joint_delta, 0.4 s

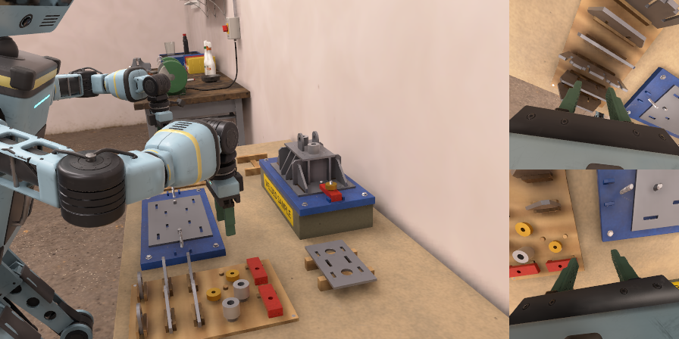R joints 95 44 -77 94 -100 87 42, 529 -238 94, 1 8 -100, -11 99 8, 61. L joints 95 73 -76 114 85 -89 56, 427 381 128, 0 -1 -100, 26 -96 1, 46. Torso joints 445. Base. Camera 411 -1134 536, 20 92 -33, 97 -24 -7

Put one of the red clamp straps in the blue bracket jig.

R489500516455484510754493 B500500500
